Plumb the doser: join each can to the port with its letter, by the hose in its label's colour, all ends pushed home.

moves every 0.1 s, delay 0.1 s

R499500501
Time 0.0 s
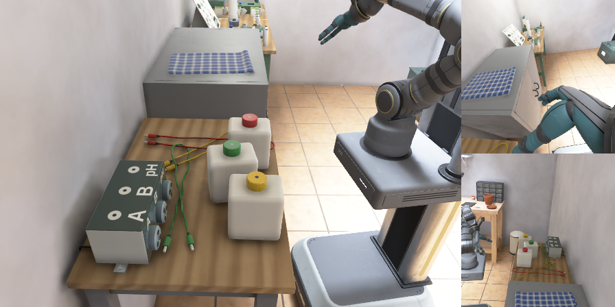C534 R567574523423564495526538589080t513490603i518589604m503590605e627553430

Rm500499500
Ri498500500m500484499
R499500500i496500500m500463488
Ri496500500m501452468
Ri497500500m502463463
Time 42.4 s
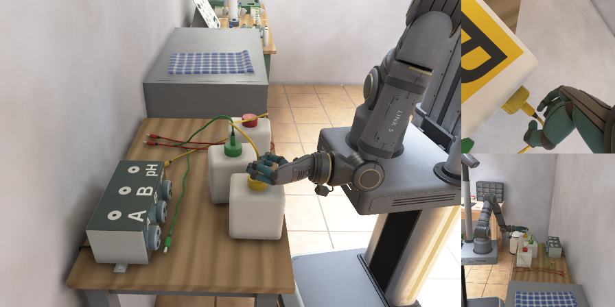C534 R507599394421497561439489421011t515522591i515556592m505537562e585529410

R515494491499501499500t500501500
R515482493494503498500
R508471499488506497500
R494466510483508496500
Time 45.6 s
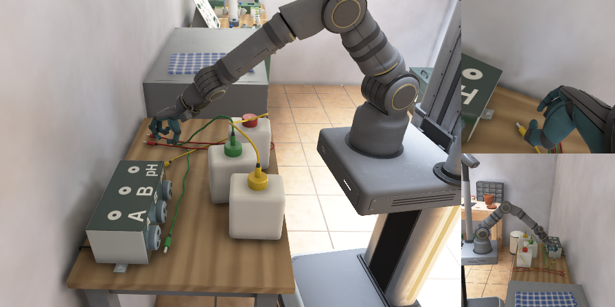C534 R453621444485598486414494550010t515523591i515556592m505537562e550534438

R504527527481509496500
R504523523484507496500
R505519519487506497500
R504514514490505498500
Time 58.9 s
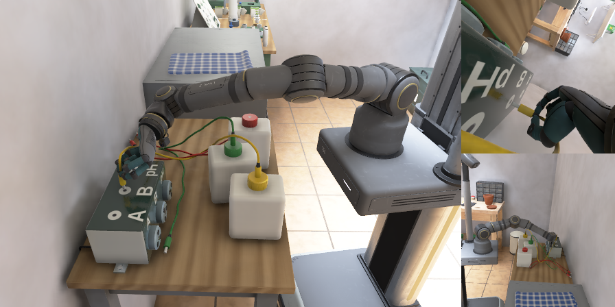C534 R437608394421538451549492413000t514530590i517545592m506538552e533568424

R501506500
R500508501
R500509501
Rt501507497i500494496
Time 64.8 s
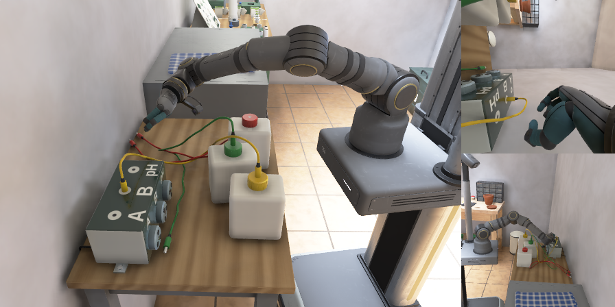C534 R446600426434562457513453413010t514523591i515556592m506536562e535556432

R494501527494516484500
R494502526495517485500e501497502
R494502525495517486500e501497500
R494503524496518486500
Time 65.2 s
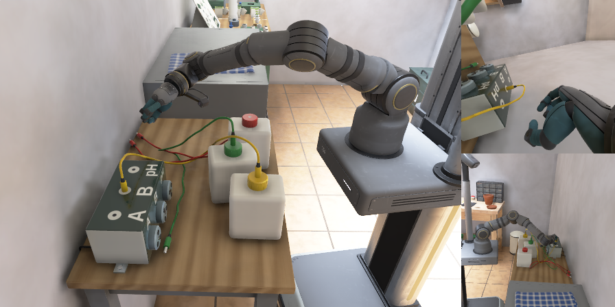C534 R444601437440572466482446418010t514523591i515556592m506536562e535554435

R494504523496519487500
R495505522497519488500
R495506521497520489500
R495506520498520489500
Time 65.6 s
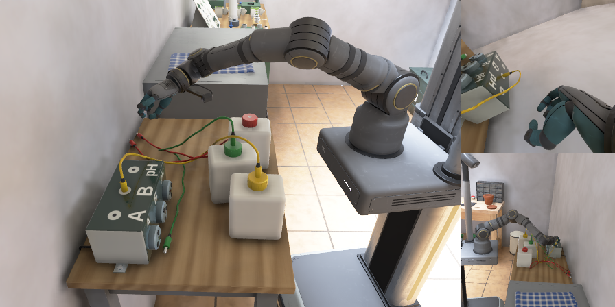C534 R442603444445579474459447426010t514523591i515556592m506536562e536552434

R495506518498521490500
R496507517498521491500
R496507517498522492500
R496507516498522493500
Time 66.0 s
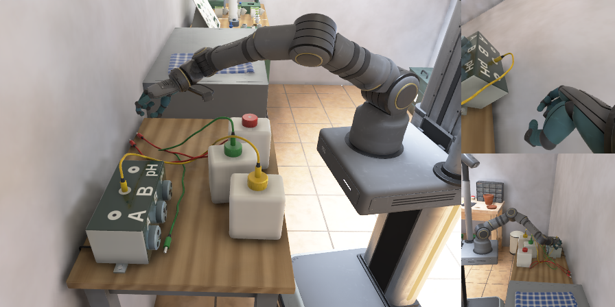C534 R441606451450585485435451442010t514523591i515556592m506536562e538550432

R497507515498522494500e506498487
R497508514498522494500
R497509513498522495500
R497509514498523496500
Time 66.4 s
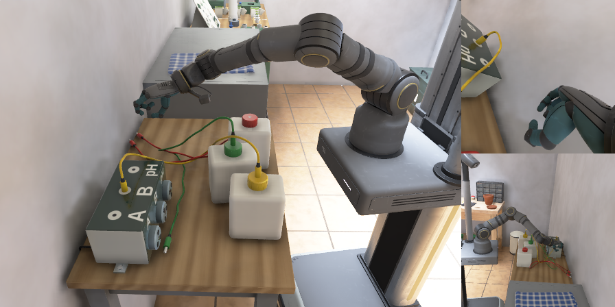C534 R440608457454589496418456463010t514523591i515556592m506536562e540549428

R497509512498523497500
R497508511498523497500
R498509511498523497500e504503488
R498509510497523498500
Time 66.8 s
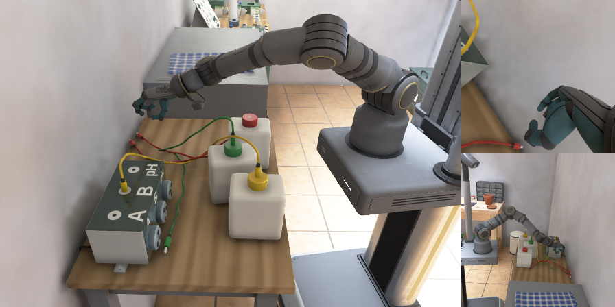C534 R439612461458591506409459490010t514523591i515556592m506536562e541549425

R498509510497523499500
R498508509496522500500
R498508509496522500500
R499509508496523501500
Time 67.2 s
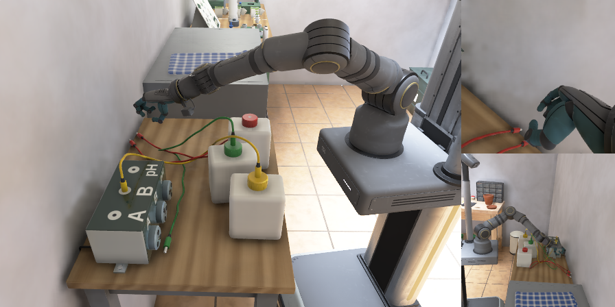C534 R439615465462592513410460517010t514523591i515556592m506536562e542550422

R499509508495523501500
R499509507495522502500
R499509507494522502500
R499509507494522502500
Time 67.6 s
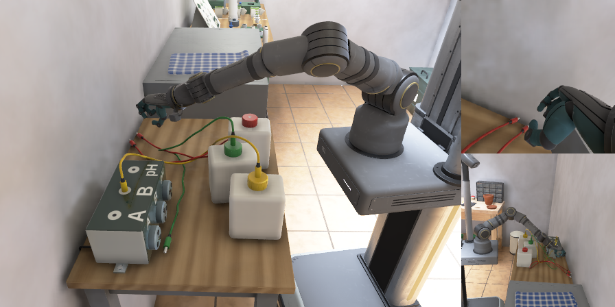C534 R438618468465592517419461544010t514523591i515556592m506536562e541551421

R499508506493522503500
R499508506493522503500
R499508505492521504500
R500509505492521504500
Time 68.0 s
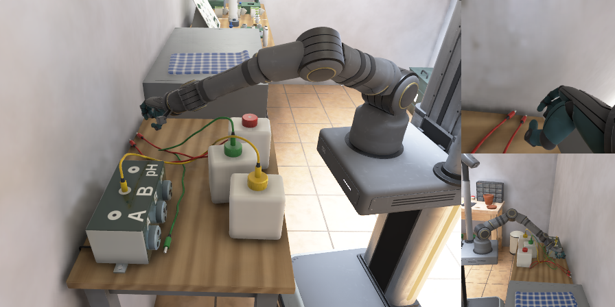C534 R438622470467592519436463567010t514523591i515556592m506536562e539554422

R500508504491521505500
R500508504491521505500e492509508
R500508504490520505500e492509509
R500508504490519505500e492509509
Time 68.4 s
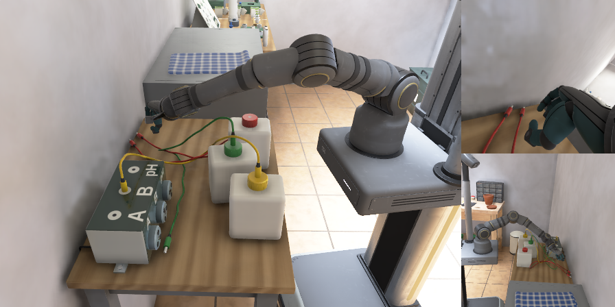C534 R438625471465592517461469587010t514523591i515556592m506536562e536558424

R500508503489519506500
R500507503489519506500
R501507503488519506500
R501507503488518507500
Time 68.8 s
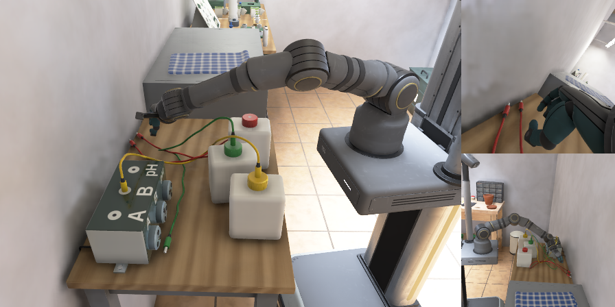C534 R438627472463592514482479596010t514523591i515556592m506536562e534561426

R501507502488518507500
R501507502487517507500
R501507502487516507500
R501507502488515507500
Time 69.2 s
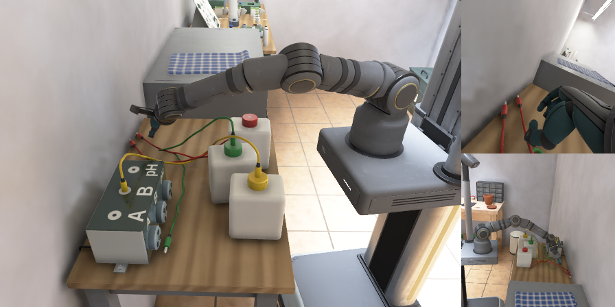C534 R438630473457590508505493600010t514523591i515556592m506536562e532564430

R501505501490512506500
R500504501492510505500
R500503501493507504500
R500502501494506503500
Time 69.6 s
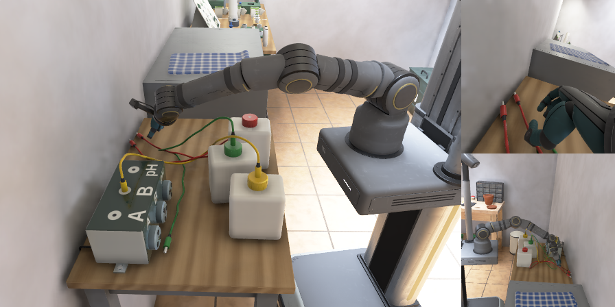C534 R438632473451587505520506598010t514523591i515556592m506536562e531565432

hold
hold
hold
R496507500500501500500
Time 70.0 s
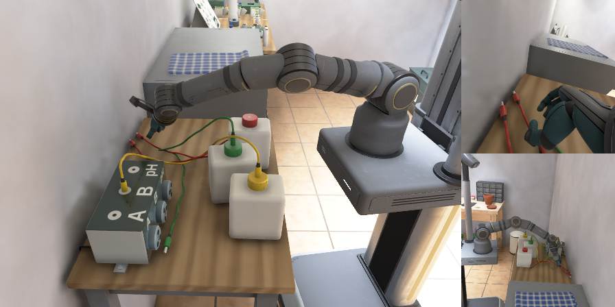C534 R438632473450586503524511596010t514523591i515556592m506536562e531565433

R492515500
R491522501500501501500
R494522501500501501500
R497519501
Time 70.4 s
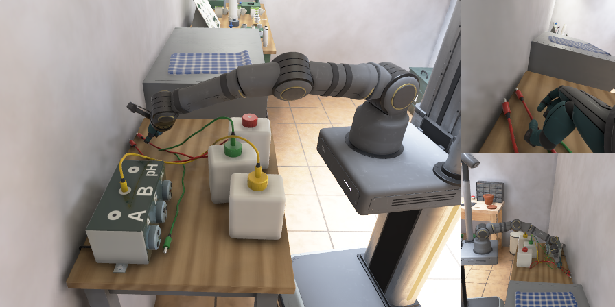C534 R436638473449586504525511596010t514523591i515556592m506536562e529571435

R499514500
R500508500
hold
hold
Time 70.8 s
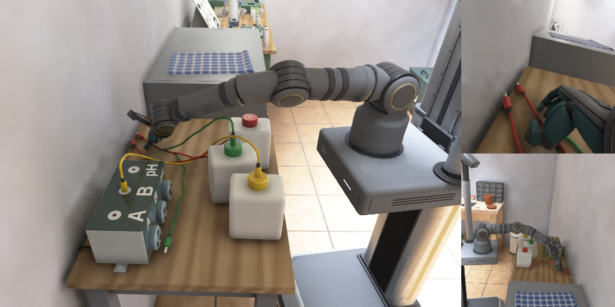C534 R435642473449586504526511596010t514523591i515556592m506536562e528576436

Rt500503500i500497500
Rt500505500i500495500
hold
Ri500495500
Ri500495500
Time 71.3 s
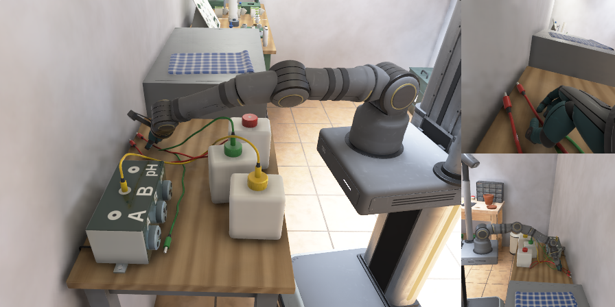C534 R435643473449586504526511596005t514527591i515552592m506536562e528576436

Rt500501500i500495500
Rt500502500i501495500
Rt500503500i501494500
Rt500504500i501494499
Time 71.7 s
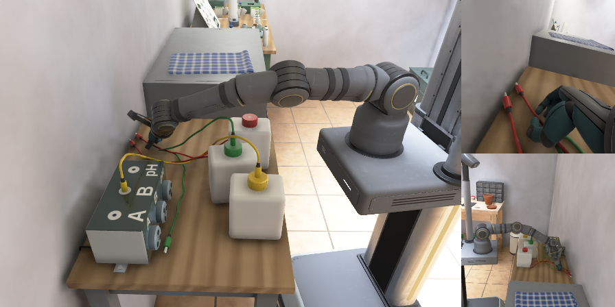C534 R435643473449586504526511596001t514528591i515547592m506536562e528576436

Rt501505499i501494498
Rt501505499i501494497
Rt501502498i500496497
Rt501507496i501492495m500500498
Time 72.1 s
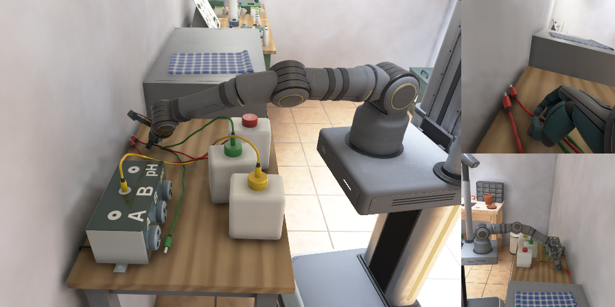C534 R435643473449586504526511596000t514530591i516544593m506536562e528576436

Rt502511494i502488492m500500497
Rt502513493i503488491
Rm500500497
Rm500500497
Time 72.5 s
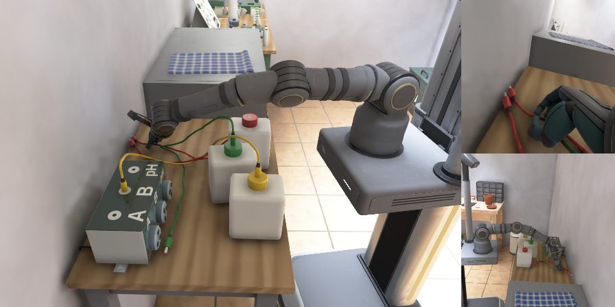C534 R435643473449586504526511596000t514530590i516543592m506537560e528576436

hold
Rm500500497
hold
R501500501m500500497
R504499505500498499500
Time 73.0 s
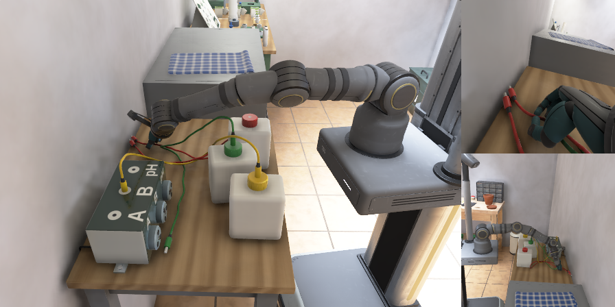C534 R435643473449586504526511596000t514530590i516543592m506537555e528576436

R509499511500496498500m500501498
R515498519500493497500
R521499524500491496500
R527500527501490495500
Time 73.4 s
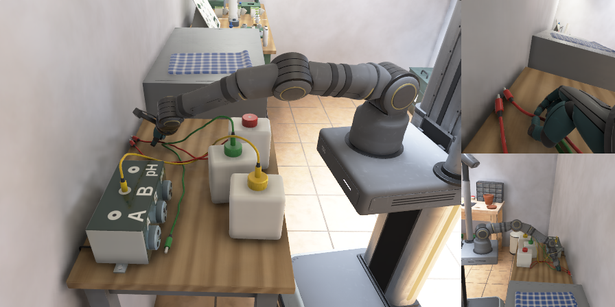C534 R439642477451587501521510597000t514530590i516543592m506538553e529571435

R531502527501489495500
R534504525500488494500
R535504523500488494500
R535505519500489494500
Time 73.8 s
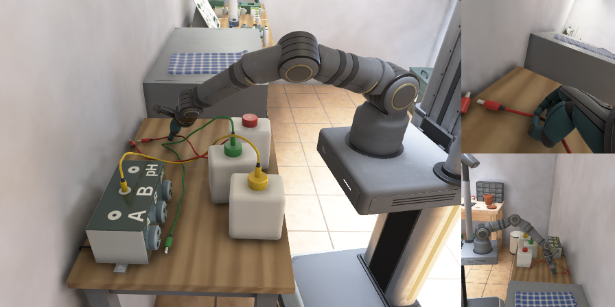C534 R450643486457590495507509599000t514530590i516543592m506538553e532560436

R534505515500490495500
R529505511500491496500
R522504507500493497500
R513503504
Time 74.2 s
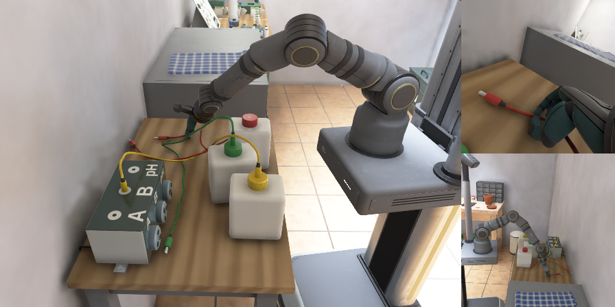C534 R462645491463592490495509600000t514530590i516543592m506538553e535552438

hold
R501500500
hold
Rt502509496i502491495
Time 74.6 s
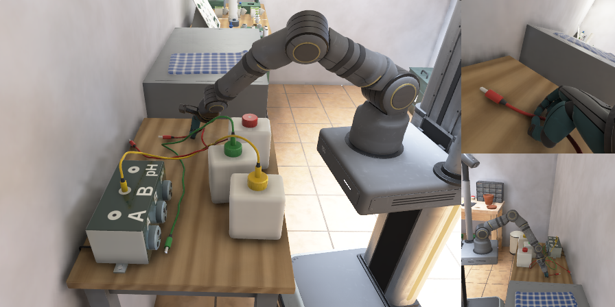C534 R464646492464593489493509599000t514530590i516543592m506538553e536550439

Rt502507497i502493496
hold
Rt501506497i501495496
R500501501t501500499i500502498m500500502
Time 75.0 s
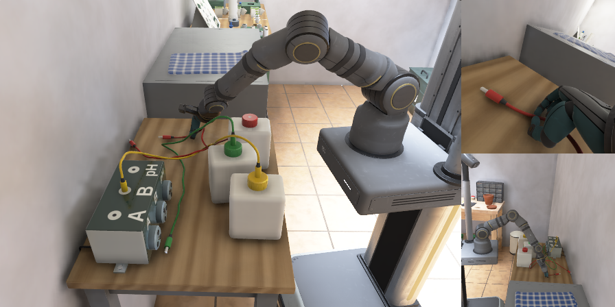C534 R464646491464593489493509599000t514530591i516543592m506538553e536550439

R499498500t501495500i499510499m499499507
R499491500t501493501i499511500m499500507
R495482497500502501500t501493501i499511500m500499504
R491475495501506503500t500496500i499505500m500500502
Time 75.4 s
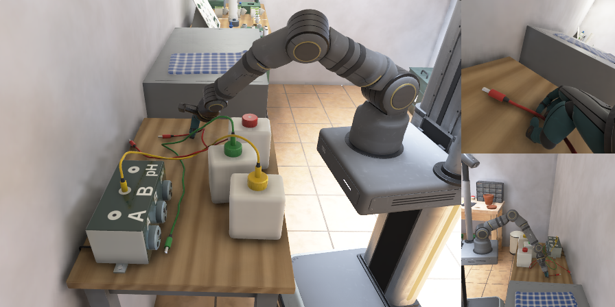C534 R464644491464593489493509599006t515526591i515553591m505537559e536550439

R484474491501508504500m500500503
R477476490501509505500m500500503
R476483491501509504500
R478491494501507504500
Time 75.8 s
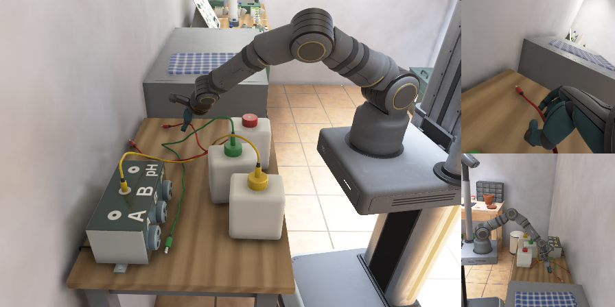C534 R458635489459591494502508600010t515523590i514556591m505537562e538549436

R485497497501505502500
R492500499500502501500
hold
hold
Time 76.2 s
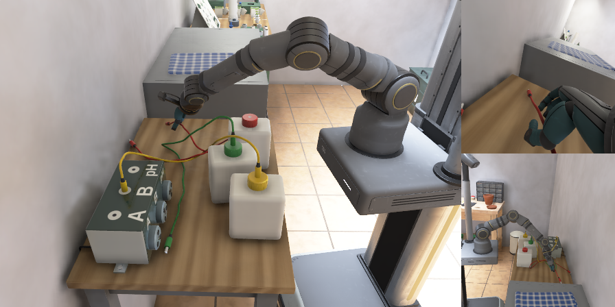C534 R452634487456590497508507599010t515523590i514556591m505537562e536552435

hold
R502500501 B501500500
R504500501 B503500500
R508500502 B507500500
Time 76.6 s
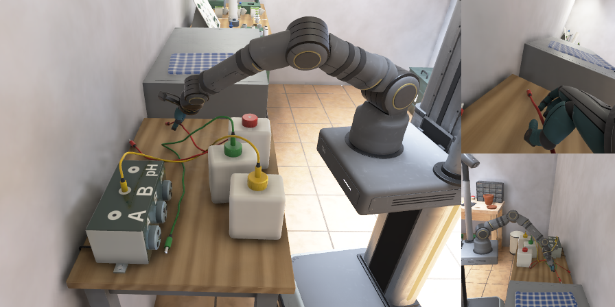C534 R453634488456590497508507599010t515523590i514556591m505537562e536552435

R511500502 B510500500
R513499502 B513500500
R514499502 B514500500
R515500503e507490499 B514500500
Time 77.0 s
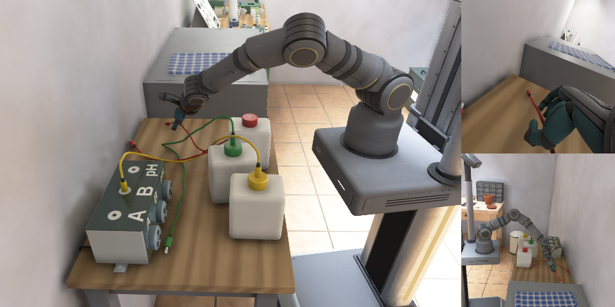C534 R452634487456590497508507599010t515523590i514556591m505537562e533550433

R514500503 B512500500
R513500502 B511500500
R510499501 B508500500
R506500501 B505500500
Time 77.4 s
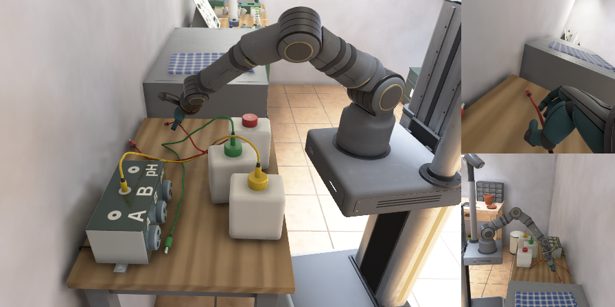C534 R452634487456590497508507599010t515523590i514556591m505537562e530547432

hold
hold
hold
R501500501500502500500t499496500i499504500
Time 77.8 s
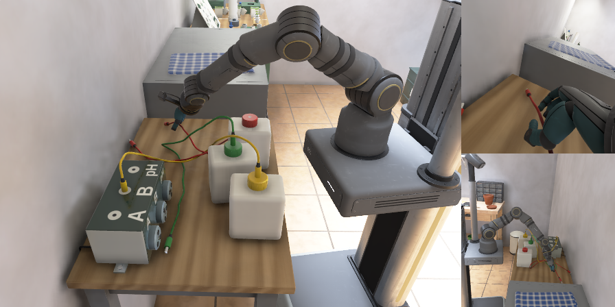C534 R452634487456590497508507599010t515523590i514556591m505537562e530546431

R501500501500505501500
R501500502500508501500
R501500503500511501500i500501500
R501500504500515502500
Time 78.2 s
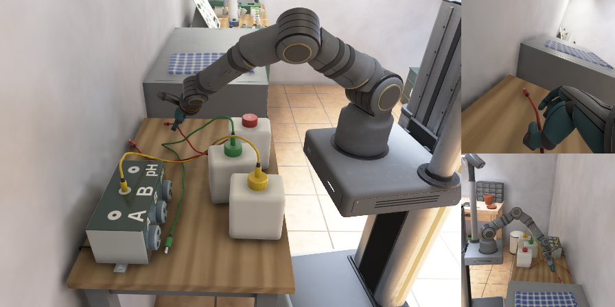C534 R453634488455590500514507599016t514520590i514560591m505537562e529547430

R500499505500518502500
R499499507500520502500
R497499508500520502500
R495500511500520502500
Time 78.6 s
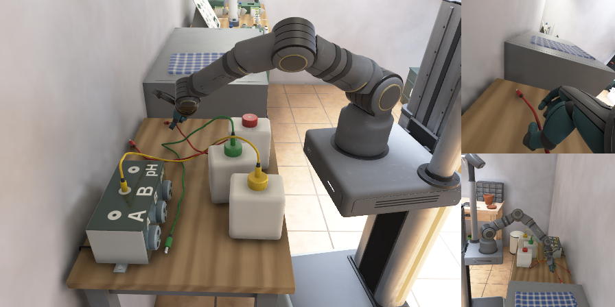C534 R453634490454588510535508593016t514519590i514560591m505537562e527551429

R493500512500520502500
R491500513500520503500
R490499514500518503500t500503500i500497500
R489499515500515502500t500501500i500498500
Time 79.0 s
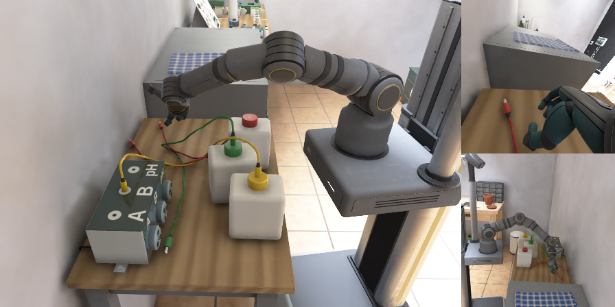C534 R450634495456587521557509581016t514519590i514560591m505537562e523558431

R488500516500513501500t501505499i501495499m500500498
R488500516500510501500t501503500i501497500m499500500
R490500514500507501500t501503499i501496499m500500499
R494500509t500499501i500500501m500500501
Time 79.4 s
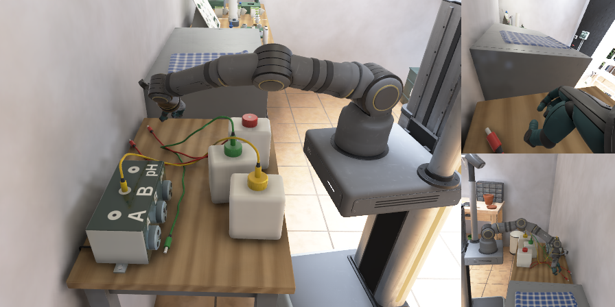C534 R446634501458586528569510572010t514523590i515555591m505537562e519567439

Rt499500500i500498500
Rt500504499i500494498m500500498
Rt500501500i499501500m500500501
Rt500499501m500500501
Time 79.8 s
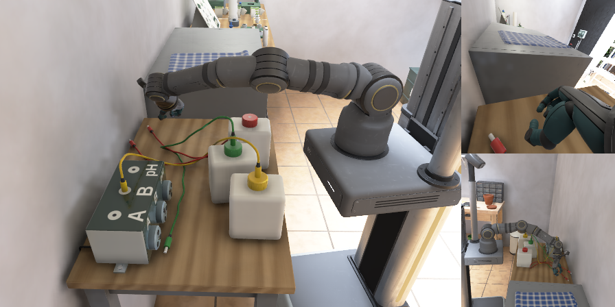C534 R445634502458586529570511570006t514525590i515552590m505537561e518570442

R499499500t500496501i499506501
R494501497501498501500t500495500i500505500
R488504493502495502500t500496500i500503500
R480508489502492504500
